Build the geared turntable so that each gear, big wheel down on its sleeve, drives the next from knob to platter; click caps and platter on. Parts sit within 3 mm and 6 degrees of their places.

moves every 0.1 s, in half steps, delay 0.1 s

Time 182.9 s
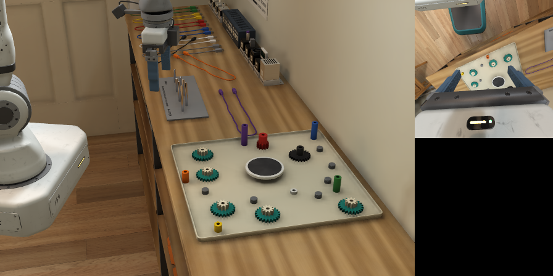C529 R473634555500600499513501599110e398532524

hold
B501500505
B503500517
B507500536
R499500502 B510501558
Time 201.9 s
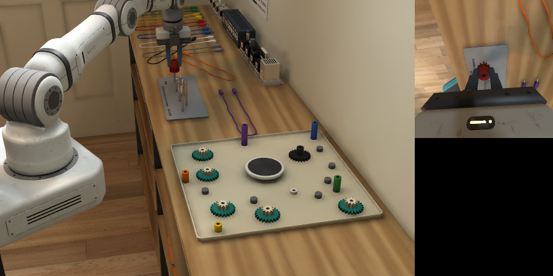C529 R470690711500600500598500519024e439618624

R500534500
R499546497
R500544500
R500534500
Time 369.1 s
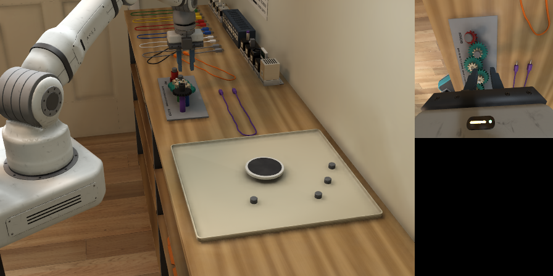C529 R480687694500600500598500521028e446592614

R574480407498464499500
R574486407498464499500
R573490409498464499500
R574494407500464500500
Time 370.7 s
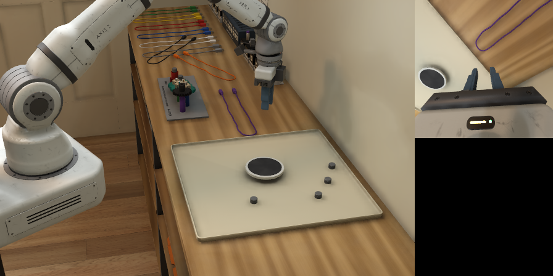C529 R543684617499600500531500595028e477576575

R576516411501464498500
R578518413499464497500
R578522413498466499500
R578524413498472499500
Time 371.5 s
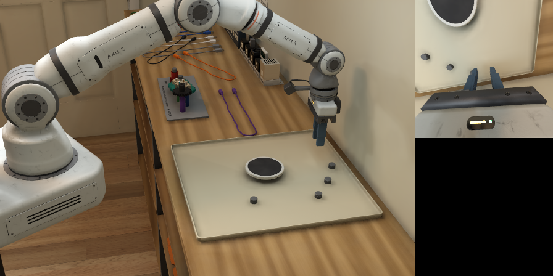C529 R574693582499600500490499599028e495593558

R525530476498500499500
R509516493
hold
hold
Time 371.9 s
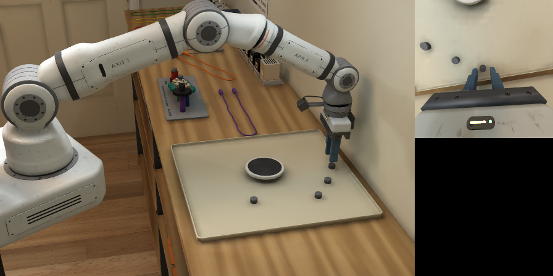C529 R580699576499600500489500599028e499602555

hold
R503516497
R504532495
R502536494
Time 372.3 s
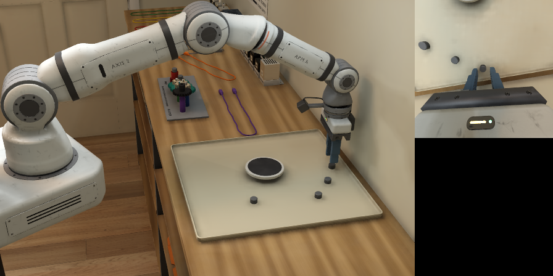C529 R581701576500600500489500599028e499602555

R501526498
R500514500
hold
hold
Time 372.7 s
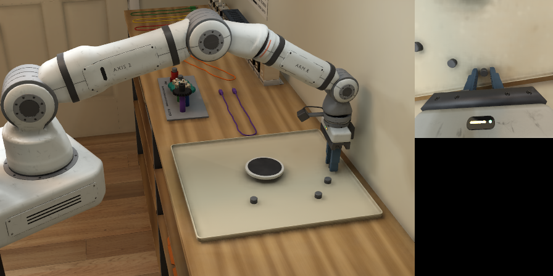C529 R581706575500600500489500599028e500607555

R500498500500500500481
hold
hold
hold
hold
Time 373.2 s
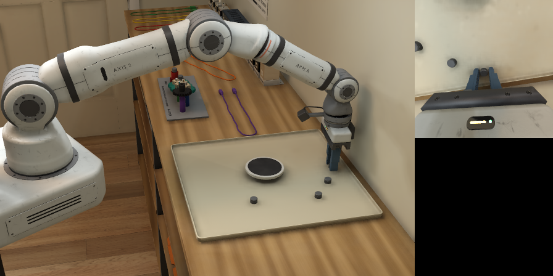C529 R581706575500600500489500599018e500607555

hold
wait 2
R496484500
R489466506
R468448524501502498500
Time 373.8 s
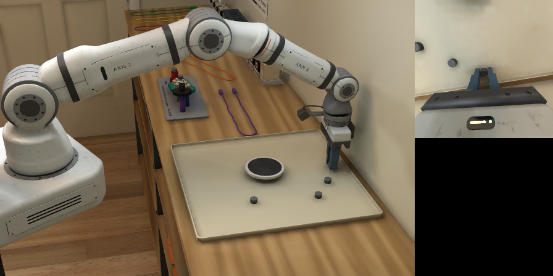C529 R581704576500600500489500599017e500606555

R447440545500504500500
R430442564500512500500
R422450573499522502500
R418460576501530503500
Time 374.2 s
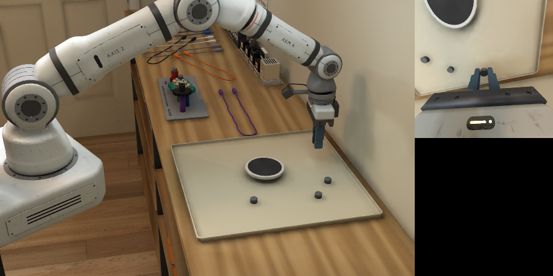C529 R570693585501600500495500600017e494591559

R419462579501532503500
R418466581502534501500
R418470581500536500500
R418474581499536502500
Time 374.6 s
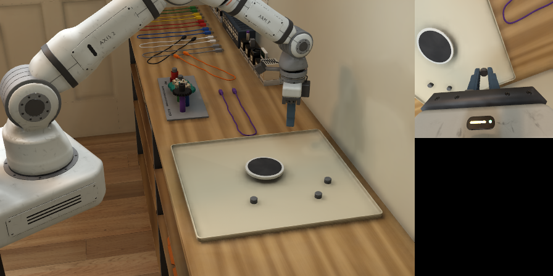C529 R553686601501600500518500598017e484579566

R418476583501536503500
R420478583502536501500
R418478583500536500500
R419480585500536500500
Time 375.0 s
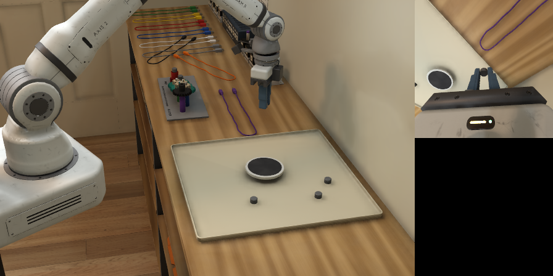C529 R537681618501600500543500590017e474572574

R419482585501536503500
R419486585501536503500
R419488585502536501500
R420488588500536500500
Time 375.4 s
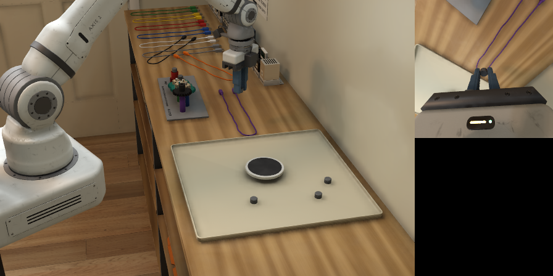C529 R520678635500600500564500577017e464568582

R420490588500536500500
R420494588502536501500
R420496588502538501500
R422498589502538501500
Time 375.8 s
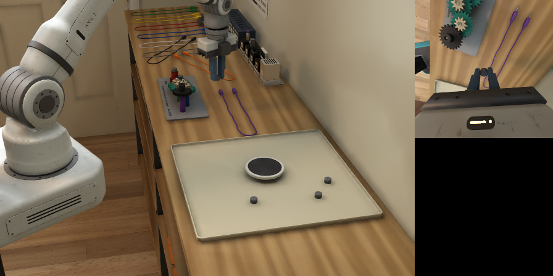C529 R504676653500600500582500558017e456569590

R422502589499536502500
R422508587499536502500
R424512588502536501500
R424522588502532501500
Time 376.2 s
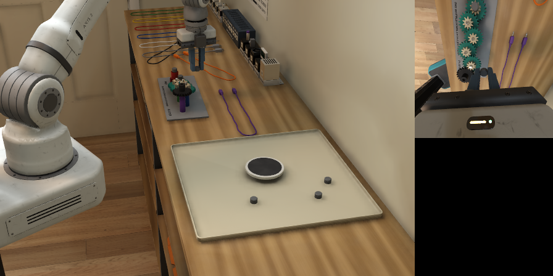C529 R488677671500600499594500534017e448573600

R429530587502526501500
R438546576500516500500
R452556562
R473552539
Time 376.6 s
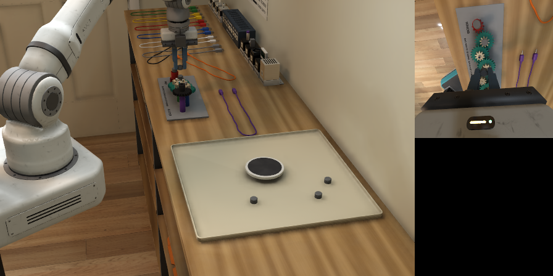C529 R475684688500600499598500519017e442583611

R492538518502500501500
R500520504
hold
hold
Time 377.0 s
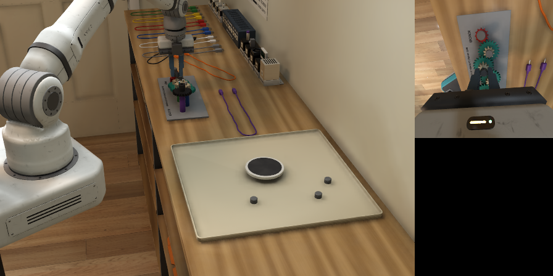C529 R473691692500600500598500519017e441591615

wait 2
R499500497
R499504497
R499506497
R500510500
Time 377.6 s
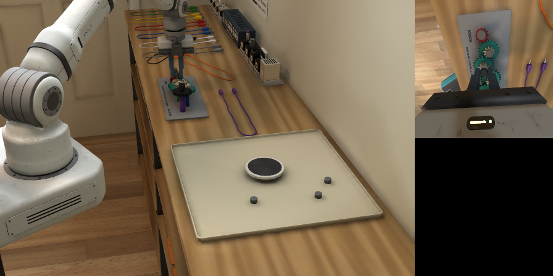C529 R473691692500600500598500519017e441591615

R500510500
R500510500
R500508500
R500510500
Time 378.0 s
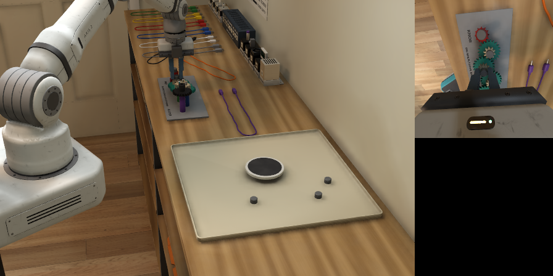C529 R473693692500600500598500519017e441592615

R500510500
R501510498
R501514498
R501516498
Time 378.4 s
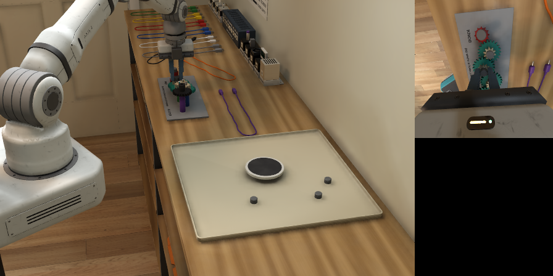C529 R473695692500600500598500519017e441593616

R501516498
hold
hold
R501506498
R501498498
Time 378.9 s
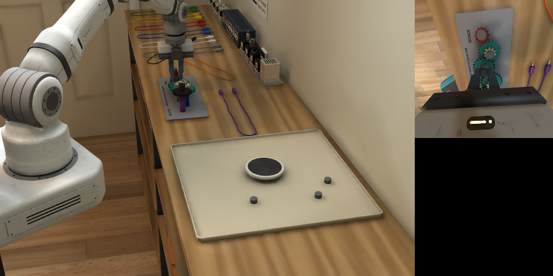C529 R473695692500600500598500519017e442593616

R501496498
hold
hold
R500498500
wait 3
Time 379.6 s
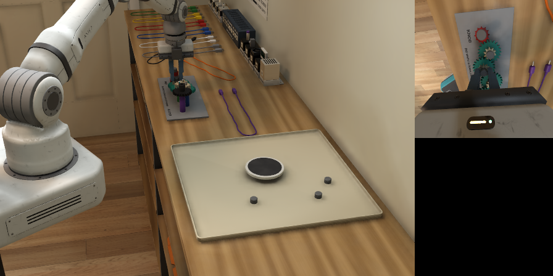C529 R473695692500600500598500519017e441593616

R501498498500500500515
R501498498500500500511
hold
R498500499
hold
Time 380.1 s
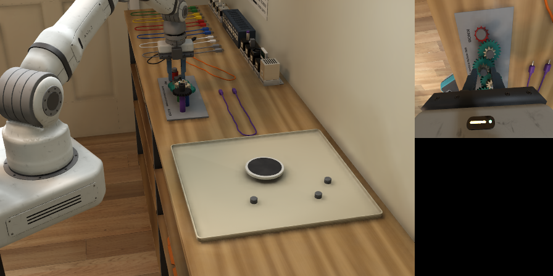C529 R473695691500600500598500519029e441593616

hold
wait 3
R501478498
R503456493
R513434469
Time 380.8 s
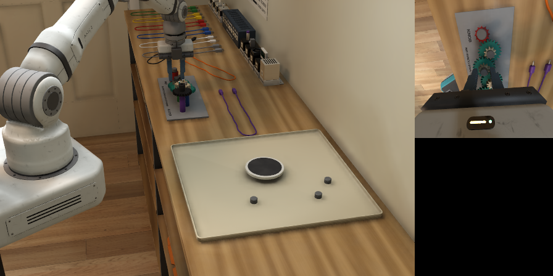C529 R472694691500600500598500519028e441592615

R522428438
R533434412
R538450399500502500500
R539468391
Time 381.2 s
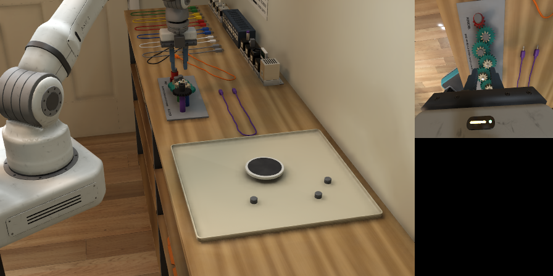C529 R477680681500600500598500519028e442577607

R540478389
R541484387
R541490387
R542494385
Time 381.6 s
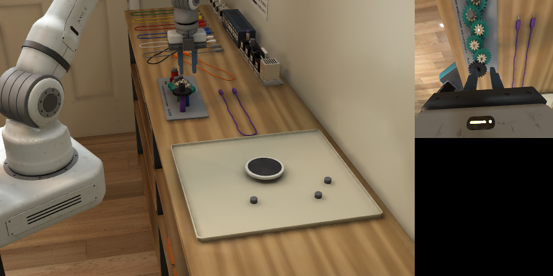C529 R483675661500600501598500518028e445564593

R542498385
R542500385498502499500
R541504387
R543506388
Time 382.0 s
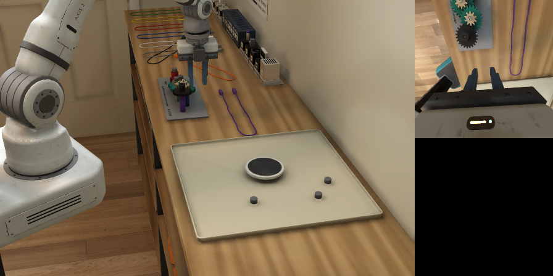C529 R493674635500600500598500518028e448556580

R541508387
R542510385
R541512387
R541514387
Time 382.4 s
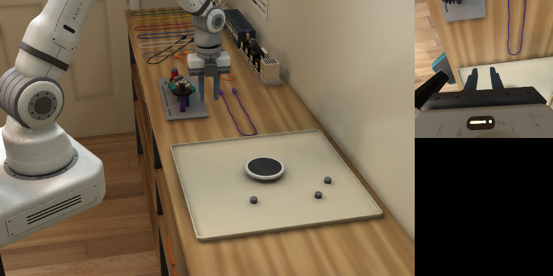C529 R501676612500600500598500517028e452551569

R541516387
R541516387
R541520387498502499500
R543522388
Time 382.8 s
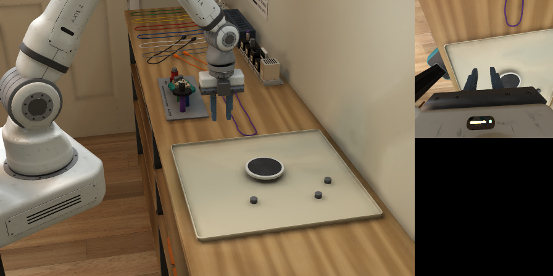C529 R508679592499600501598500518028e457550559

R541524387
R540526389
R540528389
R539532391
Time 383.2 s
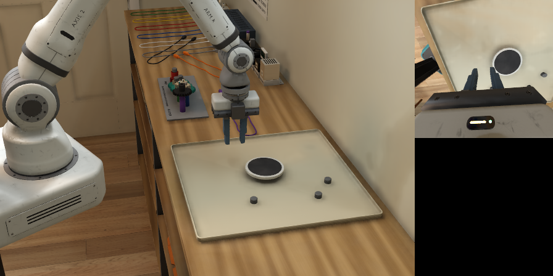C529 R517684566499600500599500517028e464552549

R538536393
R535542400
R531546411
R523542440
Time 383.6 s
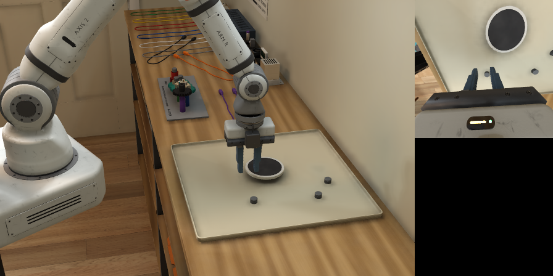C529 R525691545499600501599501517028e472557538

R511534468
R505518489
hold
hold
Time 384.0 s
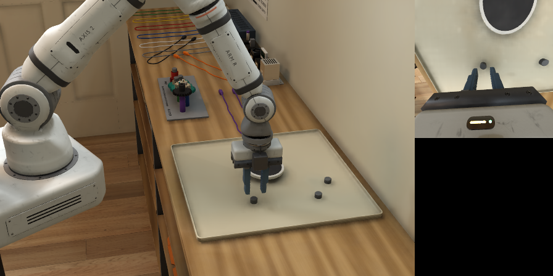C529 R528698536499600500599501517028e478562534

hold
hold
hold
R499510502
R497520503
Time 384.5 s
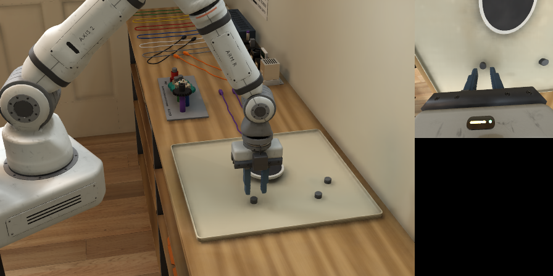C529 R528698536500600500599500517028e478562534

R497530503
R497532503
R499526502
R499518502
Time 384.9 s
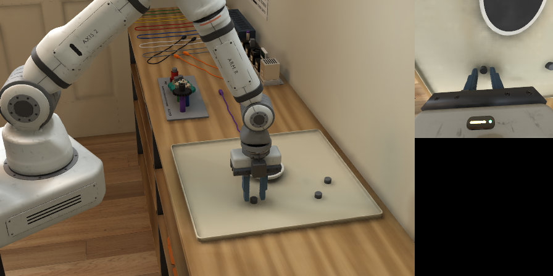C529 R527704537500600500599500517028e481565534

hold
hold
hold
R499500497501502498481
hold
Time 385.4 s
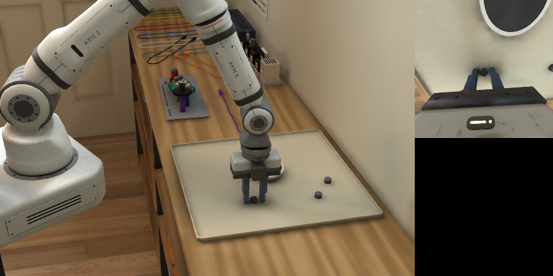C529 R527706537500600500599500517028e482566534

R500500500500500500500
hold
hold
hold
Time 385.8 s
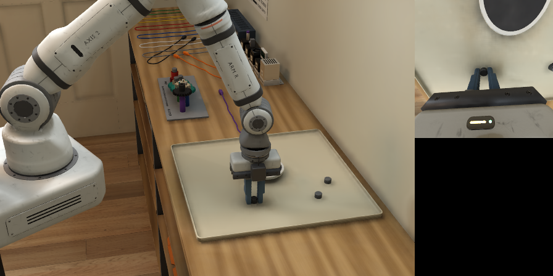C529 R527706537500600500599500516017e482566534

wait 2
R499482502
R495464511
R486444538
R477438566
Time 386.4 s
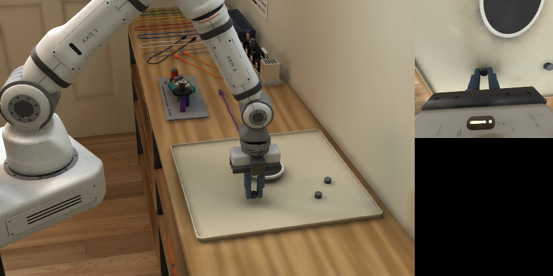C529 R527701538500600500599500516017e480564535

R472440588
R468450597
R466458601
R463462604
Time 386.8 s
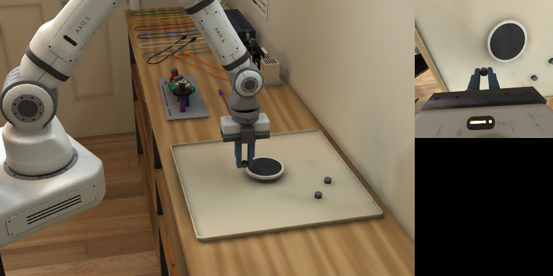C529 R521690556500600500599500516017e470556543

R465464605
R464468606502498501500
R466472607
R464474606
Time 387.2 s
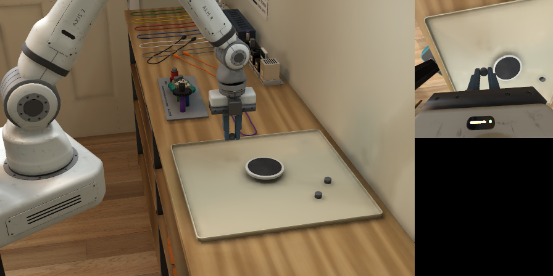C529 R514683577500600500599500517017e462552553

R464476606
R462478606
R463480608
R463482608
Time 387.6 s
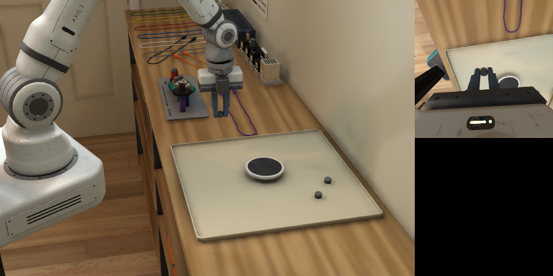C529 R507678599500600500599500517017e456551563

R463484608
R463486608502498501500
R463488608
R463490608
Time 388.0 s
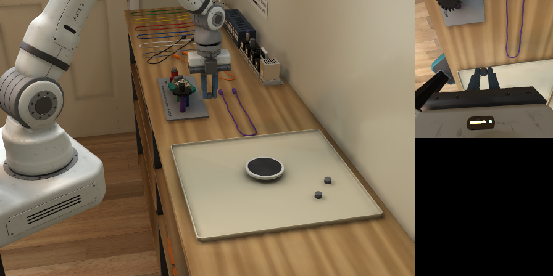C529 R500675621500600500598500518017e451553572

R462492607
R462494607
R463498608
R463502608500498500500
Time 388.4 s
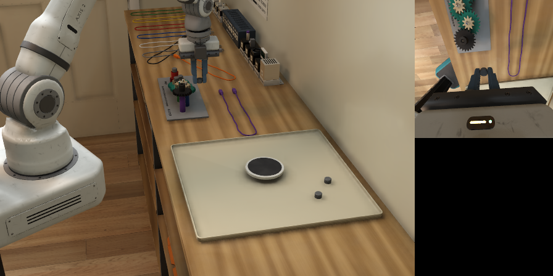C529 R492674643500600500598500518017e448558583

R463506608
R462510607
R462520606502500501500
R464530602
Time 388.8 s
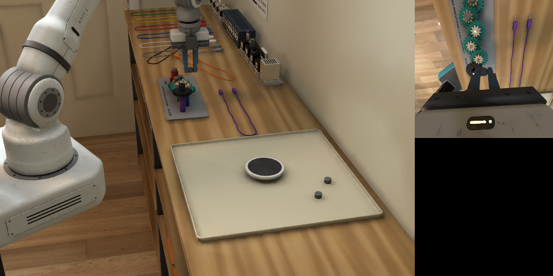C529 R485675665501600499598500519017e445566596

R471544590
R477554571
R487550542
R492536518
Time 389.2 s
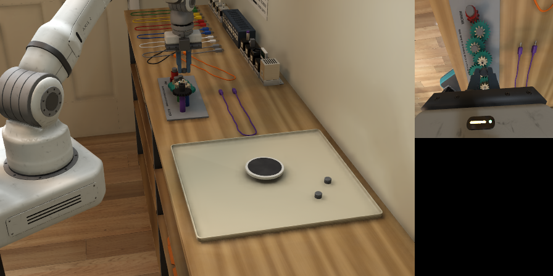C529 R479685682500600499598500518017e444580608

R498518504
hold
hold
hold
hold
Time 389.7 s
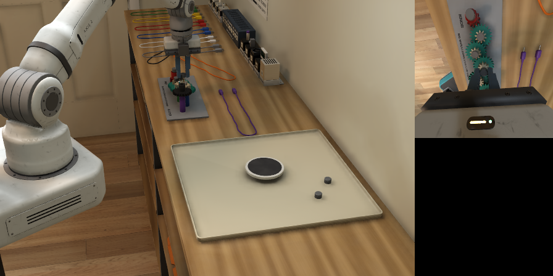C529 R479688683500600500598500518017e444584610

hold
R500500500
R498502499
R498504499
R498508499
R500510500
R500510500
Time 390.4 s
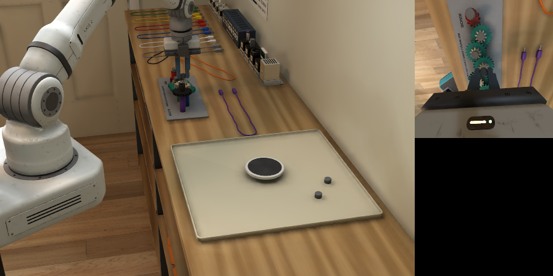C529 R478689683500600500598500518017e444584610

R500510500
R501510498
R501512498
R500516500
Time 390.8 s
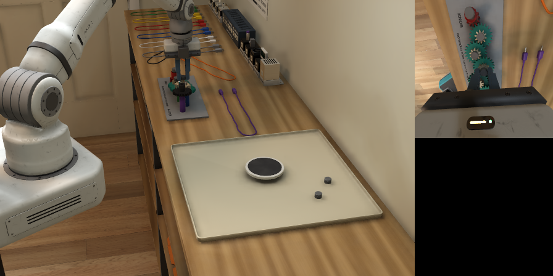C529 R478690683500600500598500518017e444585611

R500514500
R500512500
hold
R500512500
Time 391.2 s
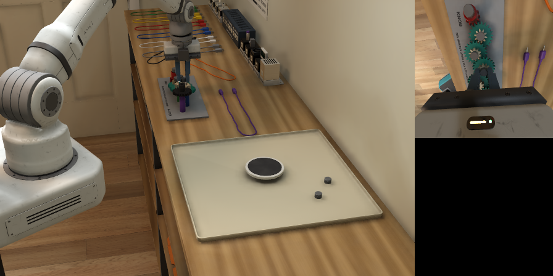C529 R478692683501600500598499518017e444586611

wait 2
R500504500
R500498500
R500496500
hold
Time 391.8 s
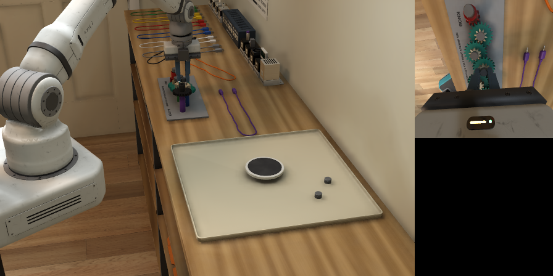C529 R478692683500600500598500519017e444586611

hold
R500496500500500500515
R500496500500500500511
hold
R500500500
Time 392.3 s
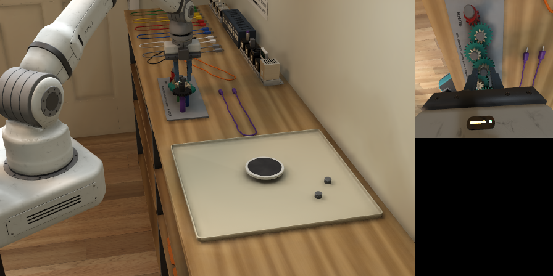C529 R478692683500600500598500519028e444586611

hold
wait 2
R502480496
R506460490
R527444466
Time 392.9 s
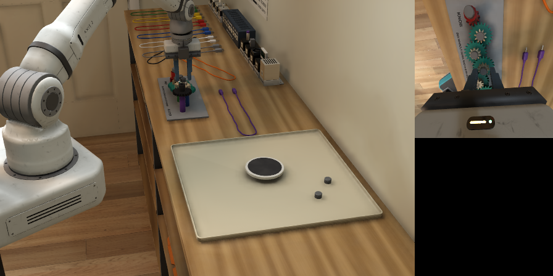C529 R479690683500600500598500519028e444585611

R548442438
R565454417
R571468408
R574480405
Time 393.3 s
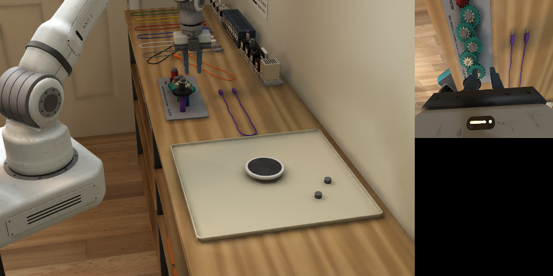C529 R489680670500600500598500518028e447575602

R575486404
R576492402
R575496404
R575500404
